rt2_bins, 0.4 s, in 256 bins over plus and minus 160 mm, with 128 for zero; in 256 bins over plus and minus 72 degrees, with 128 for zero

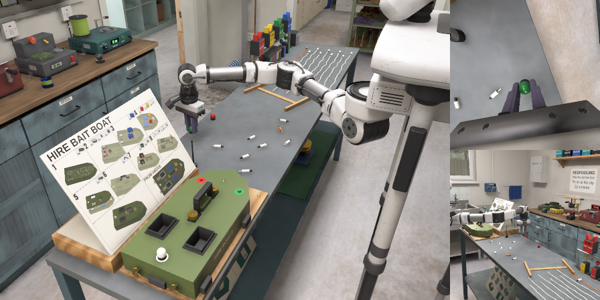R 859 -37 66, 0 -1 -100, 98 -21 0, 21. Base. Camera 164 1028 790, 39 -74 -55, -89 -45 -2

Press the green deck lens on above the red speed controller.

0 69 177 166 129 127 127 255 128 128 128
